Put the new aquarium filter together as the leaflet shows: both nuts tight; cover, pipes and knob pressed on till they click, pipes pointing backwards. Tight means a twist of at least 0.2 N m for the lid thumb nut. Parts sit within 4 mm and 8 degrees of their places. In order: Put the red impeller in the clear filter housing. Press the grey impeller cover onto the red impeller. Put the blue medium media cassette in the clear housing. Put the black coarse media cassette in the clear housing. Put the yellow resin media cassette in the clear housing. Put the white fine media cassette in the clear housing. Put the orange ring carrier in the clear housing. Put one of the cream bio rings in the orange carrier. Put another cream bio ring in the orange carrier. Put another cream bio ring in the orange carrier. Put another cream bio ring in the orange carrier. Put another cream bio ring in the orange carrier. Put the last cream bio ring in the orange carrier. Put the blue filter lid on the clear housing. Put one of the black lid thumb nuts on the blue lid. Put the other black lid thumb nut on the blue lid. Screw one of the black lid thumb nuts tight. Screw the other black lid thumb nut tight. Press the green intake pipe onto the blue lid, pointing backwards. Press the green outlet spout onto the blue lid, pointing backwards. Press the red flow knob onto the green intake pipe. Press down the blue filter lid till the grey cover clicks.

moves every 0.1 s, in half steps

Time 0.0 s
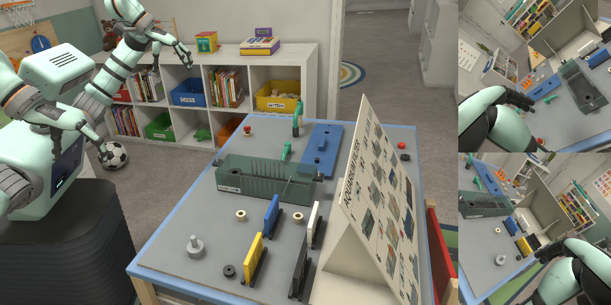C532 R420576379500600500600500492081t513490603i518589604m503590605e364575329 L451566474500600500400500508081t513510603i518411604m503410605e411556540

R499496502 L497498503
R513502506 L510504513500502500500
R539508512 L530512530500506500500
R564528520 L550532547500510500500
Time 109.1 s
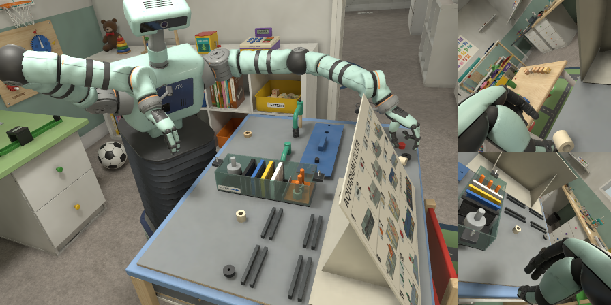C532 R447613442500600500556500417017t512524605i520554605m505555606e366544438 L612634452512599488429517569022t512485604i513437606m506463562e550590536

Lt500499501i500501500
hold
hold
L496524502
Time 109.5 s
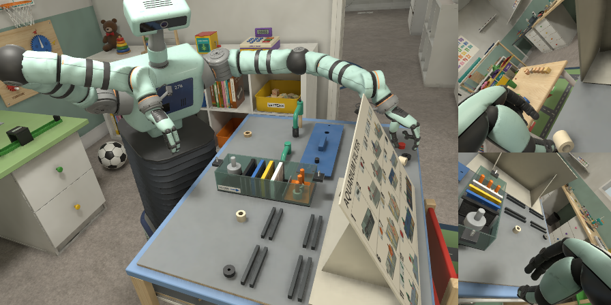C532 R447613442500600500556500417017t512524605i520554605m505555606e366544438 L612634452512599488429517569021t512484605i513437605m506463562e550590536

L495550503
L496552502
L496540502
L496520502
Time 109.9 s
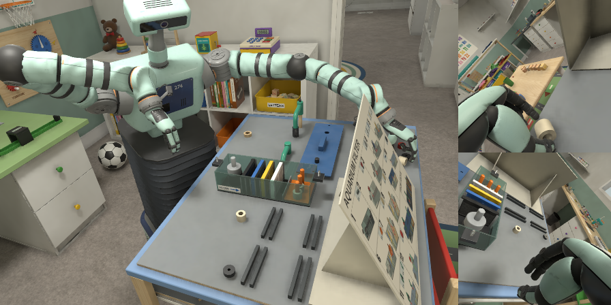C532 R447613442500600500556500417017t512524605i520554605m505555606e366544438 L612646452512599488429517569021t512484605i513438605m506463562e550595535

L496502502
Lt500500499
hold
Lt501496500i500503500
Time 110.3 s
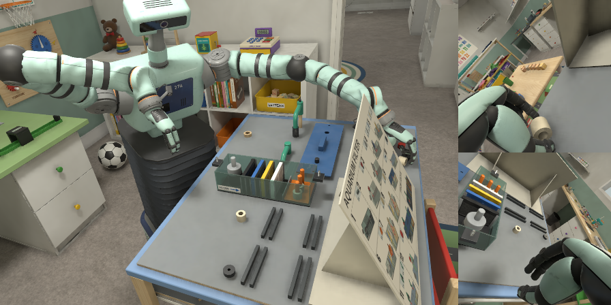C532 R447613442500600500556500417017t512524605i520554605m505555606e366544438 L612646451512599488429517569021t512484604i513438605m506463562e549595534

Li500505500
Li500505500
Lt500495500i500505500
Lt500495500i500505500
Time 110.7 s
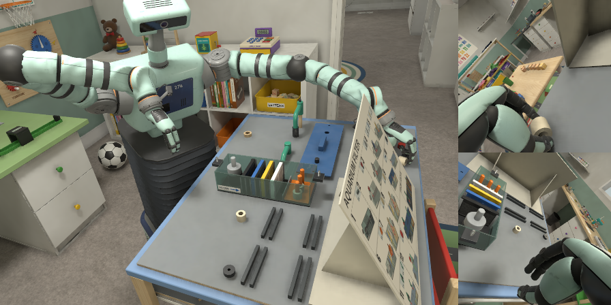C532 R447613442500600500556500417017t512524605i520554605m505555606e366544438 L612646451512599488429517569013t513479605i513443605m506463562e549595534

Lt500495500i500505500
Lt500495500i500506500
Lt500495500i500506500
Lt500495500i501506500
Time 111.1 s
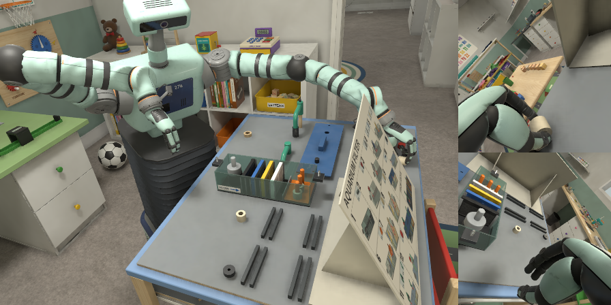C532 R447613442500600500556500417017t512524605i520554605m505555606e366544438 L612646451512599488429517569005t513474605i513449606m506463562e549595535

Lt500498499i501503499
Lt500495498i501506498
Lt501491497i501509497m500500498
Lt501489496i501510496m500500497
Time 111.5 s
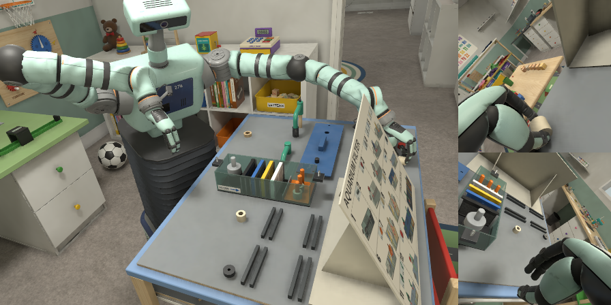C532 R447613442500600500556500417017t512524605i520554605m505555606e366544438 L612646451512599488429517569003t513472604i513451605m506463562e549595534

L497494503t501491497i501508497
L496488505t501495499i501504499m500500497
L495470506500498500500t500497500i500503499e498482499
L491458514500492500500m500500497
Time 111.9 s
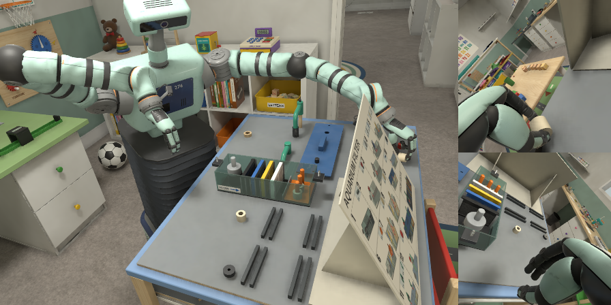C532 R447613442500600500556500417017t512524605i520554605m505555606e366544438 L612643452512599488428517568002t513472604i513451605m506463558e550593535

L479462547500476500500
L471476585500458500500i501504499
L468486601500448500500t501494498i501505498m500500499
L467496602502446501500t501493498i501507498m500500498
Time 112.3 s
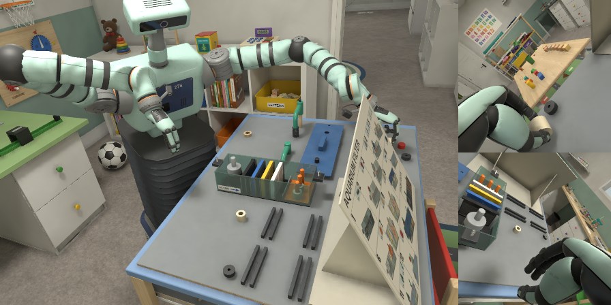C532 R447613442500600500556500417017t512524605i520554605m505555606e366544438 L606639470516598492411518541002t513472604i514451605m506463556e553584551

L466502600502448501500t501492498i501508498
L469508594502450501500t501492497i501509497m500499498
L475514573502462501500t501491497i502510497
L484516547503476503500m500499499
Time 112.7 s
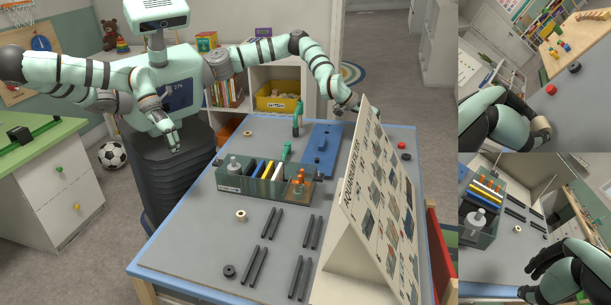C532 R447613442500600500556500417017t512524605i520554605m505555606e367544438 L600641488518598497402518511002t513471604i514451605m506462554e553581563

L491510524503488503500m500500499
Lt501493498i501508497
Lt500496499i500504498
L497496500t500497500i500503499m500500501
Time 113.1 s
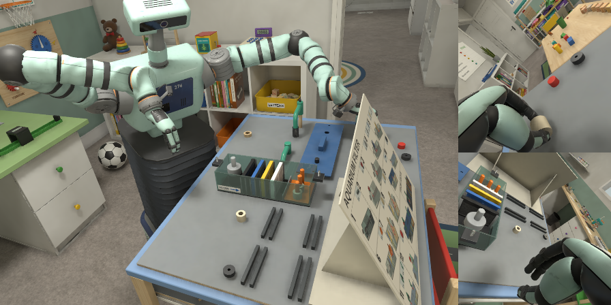C532 R447613442500600500556500417017t512524605i520554605m505555606e367544438 L600643490517599498402517508002t513471604i514451605m506462553e553581564

Lt500497499m500501502
L499502502502498504500
L500506500501498511500m500500502
L500506500500500513500
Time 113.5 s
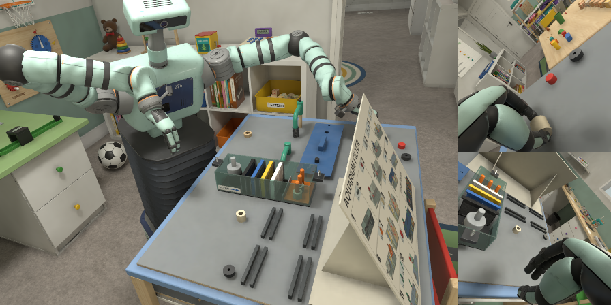C532 R447613442500600500556500417017t512524605i520554605m505555606e367544438 L600644490511599499401511507002t513472604i514451605m506463555e553581563

L502506501501502511500
L502508501501500508500
L499508502499500507500
L499504502
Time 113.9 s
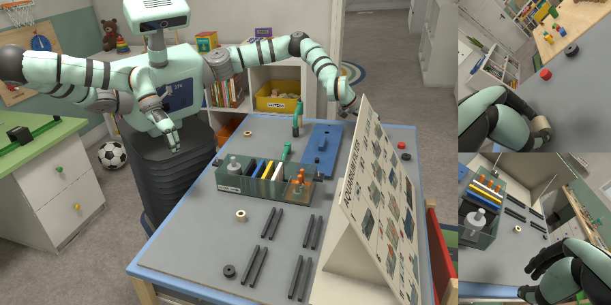C532 R447613442500600500556500417017t512524605i520554605m505555606e367544438 L600646490505600499400505508003t513472604i514451605m506463556e553582562

hold
hold
Lt501497499i500503499
Lt500499500i500501500
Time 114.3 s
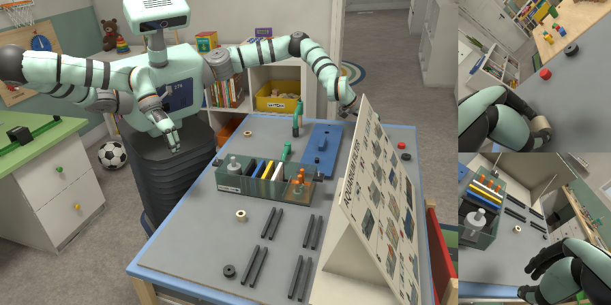C532 R447613442500600500556500417017t512524605i520554605m505555606e367544438 L600647490505600499400505508003t513472604i513451605m506463556e553582562

Lt500501500i500499500
Lt500501500i500498500
Lt500502500i500498500
Lt500503500i500497500
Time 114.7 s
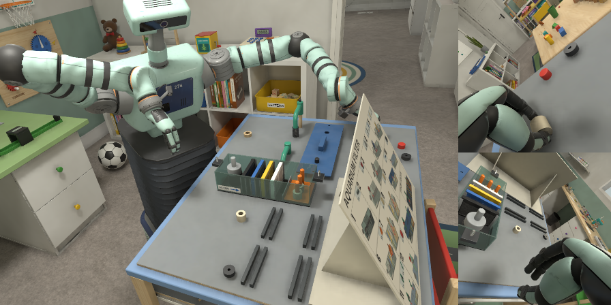C532 R447613442500600500556500417017t512524605i520554605m505555606e367544438 L600647490505600499400505508006t513474604i513449605m506462556e553582562

Lt500507500i500493500m500500501
Lt500512500i500488500m500501503
Lt500509500i499490500m500501503
Lm500500504
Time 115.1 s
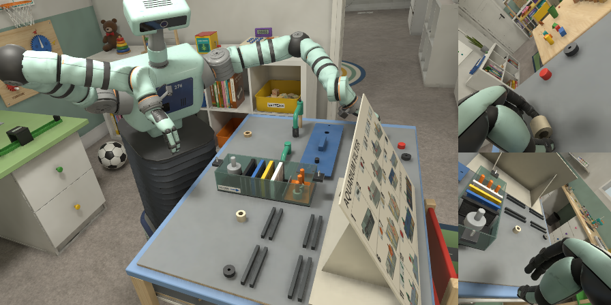C532 R447613442500600500556500417017t512524605i520554605m505555606e367544438 L600647490505600499400505508021t513484604i513438605m506463559e553582562

Lm499500504
Li500499500
hold
Lm500500501
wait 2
Lt500501500
L497494500
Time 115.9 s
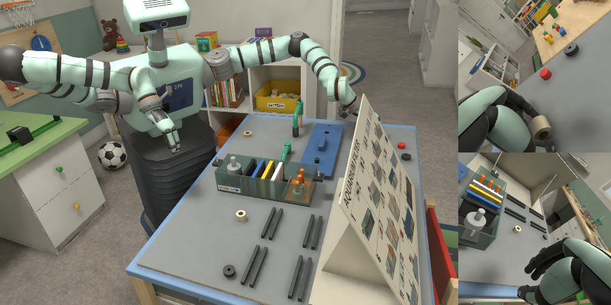C532 R447613442500600500556500417017t512524605i520554605m505555606e367544438 L600647490505600499400505508023t513485604i513436605m505463562e553582562

L497492500
hold
L499494502
L499490502
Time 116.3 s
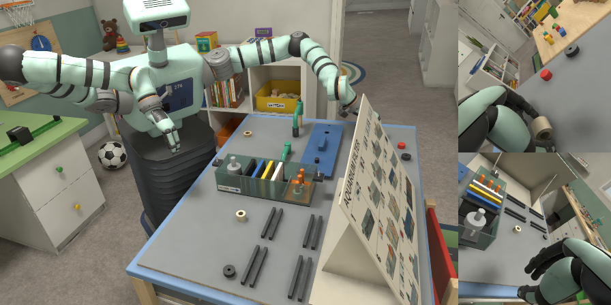C532 R447613442500600500556500417017t512524605i520554605m505555606e367544438 L600646490505600499400505508023t513486604i513436605m505463562e553582562

L497470503e498484496
L496452502503504500500e496478502
L493458499508524499500
L488474498517546498500
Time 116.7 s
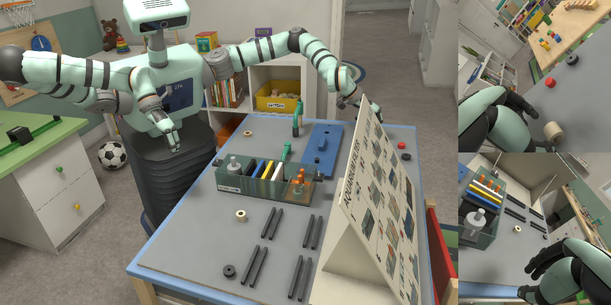C532 R447613442500600500556500417017t512524605i520554605m505555606e366544438 L600638490506600503402505521023t513486604i513436605m505463562e553579564

L486484498522558495500
L486488498525562492500
L484490500523564488500
L483492502520564485500
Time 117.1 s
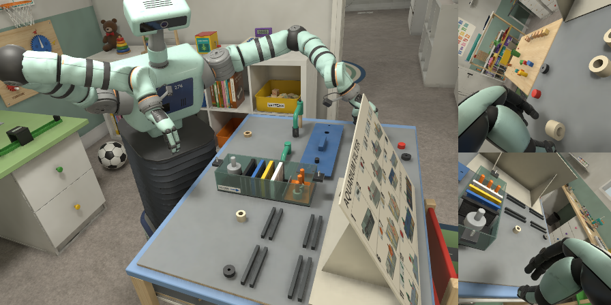C532 R447613442500600500556500417017t512524605i520554605m505555606e367544438 L597637490518597516424503565023t513486604i513436605m505463562e552578568

L485492503518564484500
L483494502517564483500
L483494502514564480500
L482494503512564479500
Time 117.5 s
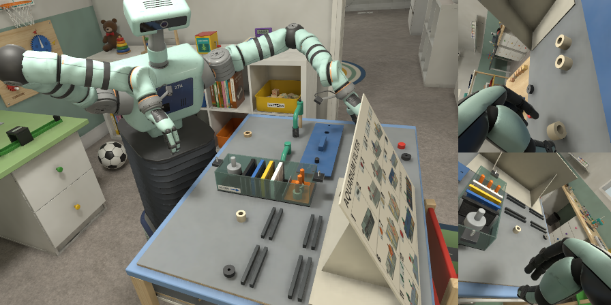C532 R447613442500600500556500417017t512524605i520554605m505555606e366544438 L594636490540591514464502593023t513486604i513436605m505463562e551577575

L483496504509562476500
L485498506505560478500
L488498505503548481500
L491500505502534486500
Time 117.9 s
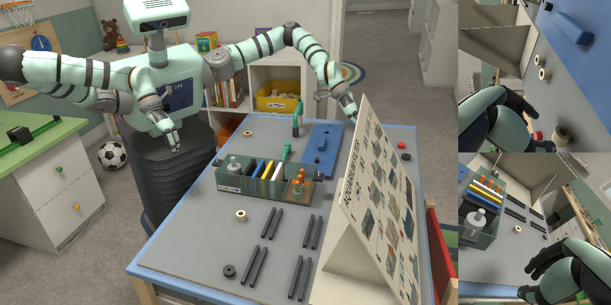C532 R447613442500600500556500417017t512524605i520554605m505555606e366544438 L592636490556583497504500600023t513486604i513436605m505463562e549576581

L493500502501518493500
hold
hold
L510512501
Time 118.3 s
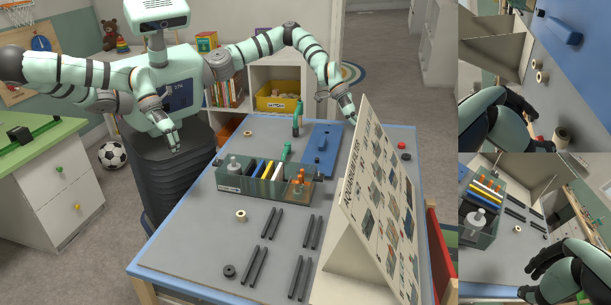C532 R447613442500600500556500417017t512524605i520554605m505555606e367544438 L592636490558582495509500600023t513486604i513436605m505463562e549576582

L520528501
L523534501500502500500
L524532499
L518526500500500500500e506508477
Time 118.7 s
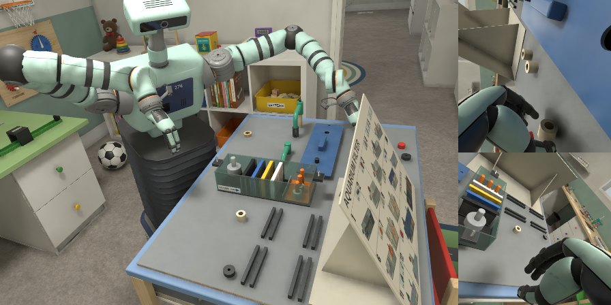C532 R447613442500600500556500417017t512524605i520554605m505555606e367544438 L598645490557582495510500600023t513486604i513436605m505463562e550579579

L511518499
L506504499
L499500502
hold
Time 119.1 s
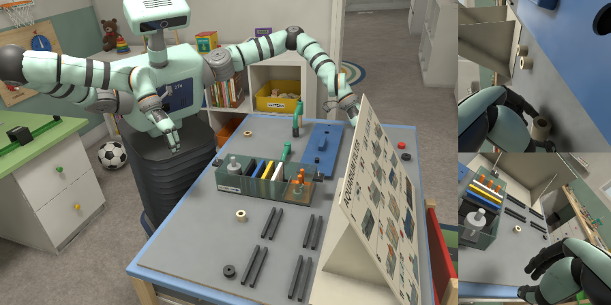C532 R447613442500600500556500417017t512524605i520554605m505555606e367544438 L599647490557582494510500600023t513486604i513436605m505463562e551580577

hold
Lt500498500i500503500
Lt500495500i500505500
hold
Lt500496500i500505500
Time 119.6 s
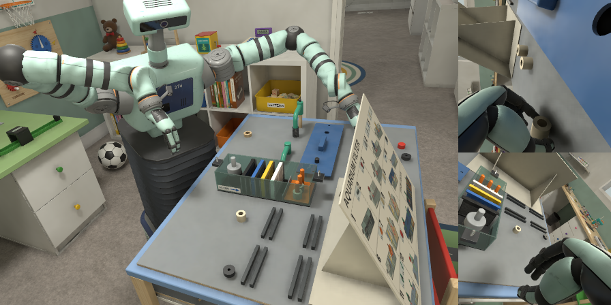C532 R447613442500600500556500417017t512524605i520554605m505555606e367544438 L599647490557582495510500600017t513482604i513441605m505463562e551580577

Lt500497500i500505500
Lt500497500i500505500
Lt500497500i500505500
Lt500497500i500505500
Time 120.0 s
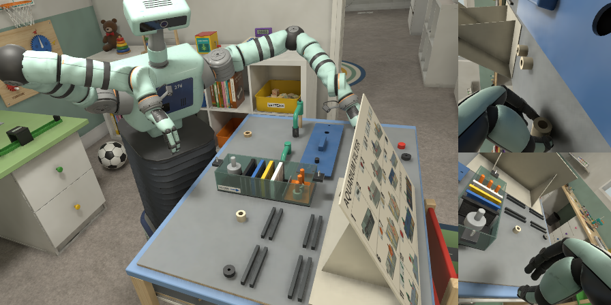C532 R447613442500600500556500417017t512524605i520554605m505555606e367544438 L599647490557582495510500600012t513479604i513445606m505463562e551580577

Lt500501500i500501500
Lt501495499i501506498m500500499
Lt501489497i502512496m500500497
Lt501484495i502515494
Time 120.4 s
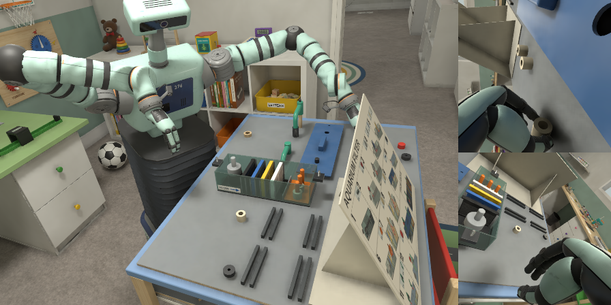C532 R447613442500600500556500417017t512524605i520554605m505555606e367544438 L599647490557582495510500600011t513479604i513447605m505463561e551580577

L497494500t501484496i502514495m500500497
L497492500t501484496i502515495m500500497
L497486500
L497468500500498503500m500500497
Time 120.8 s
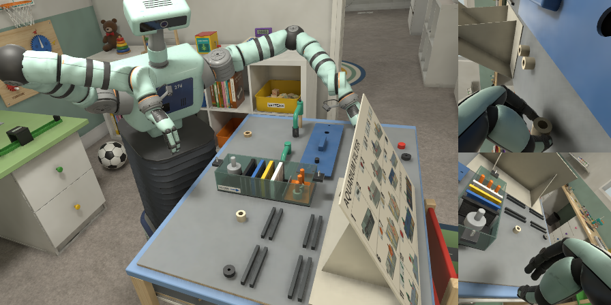C532 R447613442500600500556500417017t512524605i520554605m505555606e367544438 L599645490557582495509500600010t513478604i513447605m505463557e551579577

L496454499499492510500
L495464496500480528500
L494480492500468550500m500500498
L492492491496462561500
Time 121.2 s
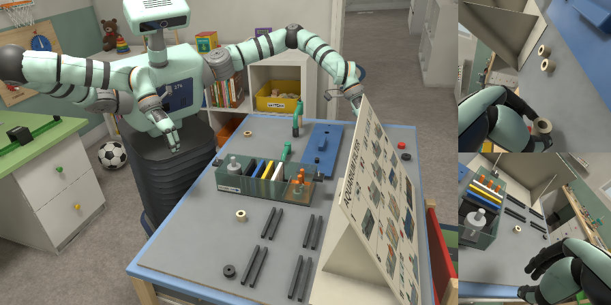C532 R447613442500600500556500417017t512524605i520554605m505555606e367544438 L598639489532595502491500600010t513478604i513447605m505463555e551578575

L492496494490460562500
L491498495487460559500m500499498
L491498498482460558500
L491500498475458558500
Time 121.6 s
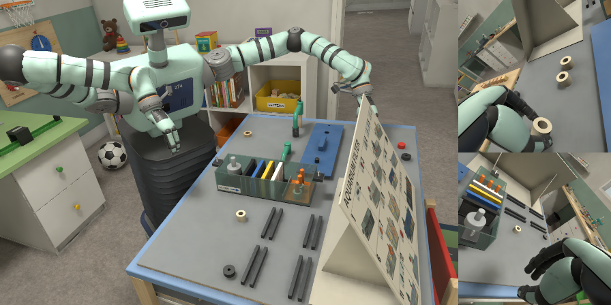C532 R447613442500600500556500417017t512524605i520554605m505555606e367544438 L595640488486599493460501592010t513478604i513447605m505462553e552580571

L490502499472458555500
L489506501468460551500
L490506499465460549500e499534523
L489506501463464544500e498542530
